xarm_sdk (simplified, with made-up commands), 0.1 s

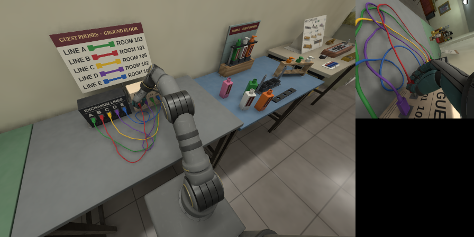R 585 39 68, 29 6 -96, -20 98 0, 9, tips 13 29 104, 18 50 105, 3 50 105. Base. Camera 7 120 580, 57 -32 -75, -49 -87 0
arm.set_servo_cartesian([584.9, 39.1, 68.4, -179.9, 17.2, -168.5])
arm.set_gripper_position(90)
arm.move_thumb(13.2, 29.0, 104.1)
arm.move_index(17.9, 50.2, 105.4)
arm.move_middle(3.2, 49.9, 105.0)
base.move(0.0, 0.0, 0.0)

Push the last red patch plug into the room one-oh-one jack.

arm.set_servo_cartesian([589.8, 36.5, 67.2, -179.8, 17.3, -168.5])
arm.set_gripper_position(0)
arm.move_thumb(17.2, 65.9, 81.2)
arm.move_index(15.9, 24.3, 90.4)
arm.move_middle(4.2, 34.9, 97.0)
base.move(0.0, 0.1, 0.0)
